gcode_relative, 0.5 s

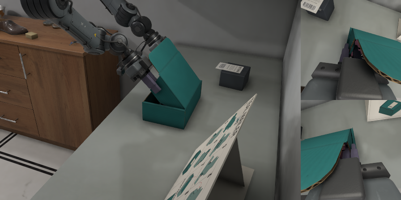R 329 -68 147, 70 -12 -70, -21 -98 -4, 6. L 367 153 147, 71 -12 -69, -13 -99 4, 16. Base. Camera 478 -994 670, -16 84 -52, 98 19 0

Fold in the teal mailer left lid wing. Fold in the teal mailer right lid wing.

T1 G91 G1 X0.0 Y0.0 Z0.0 A0.0 B0.0 C0.0 S0.3
T2 G91 G1 X-22.6 Y28.9 Z67.2 A6.0 B-0.6 C-7.4 S16.2
